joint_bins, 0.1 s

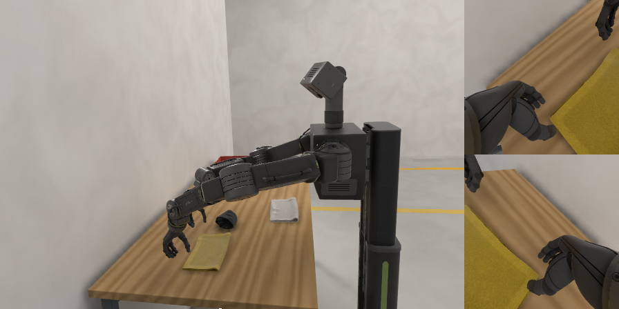R joints 68 22 -77 69 64 -66 39, 605 -61 77, -33 10 -94, 93 19 -31, 43, tips 13 12 104, 18 67 105, 3 67 105, -11 67 102, -24 69 92. L joints 91 35 -119 74 100 -41 30, 599 179 77, -33 -15 -93, -94 19 30, 43, tips 13 -12 104, 18 -67 105, 3 -67 105, -10 -68 102, -23 -69 92. Torso joints 747. Base. Camera 182 1235 676, 19 -96 -22, -98 -18 -6

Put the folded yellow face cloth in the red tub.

127 134 126 146 113 125 146 136 128 128 128 128 128 128 128 128 128 128 128 128 128 128 128 135 131 122 146 97 129 163 138 128 128 128 128 128 128 128 128 128 128 128 128 128 128 128 128 128 128 128
